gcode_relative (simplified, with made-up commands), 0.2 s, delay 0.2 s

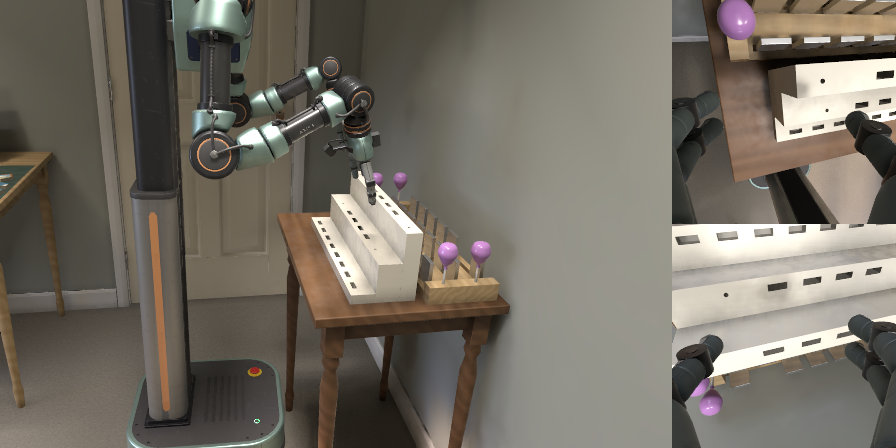R 398 -216 250, 25 28 -93, -7 96 27, 97, tips 0 -57 145, 12 57 147, -12 57 147. L 435 196 248, 25 -28 -93, -7 -96 27, 97, tips 0 58 146, 12 -57 147, -12 -57 147. Base. Camera 102 -1409 630, 18 91 -37, 98 -17 6

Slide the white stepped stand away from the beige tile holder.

T1 G91 G1 X-0.1 Y3.3 Z0.7 A-0.2 B0.0 C0.0 S97.2
T2 G91 G1 X-0.1 Y3.2 Z-0.2 A-0.2 B0.0 C0.0 S97.2
M100 (base) 2.1 -16.7 0.6
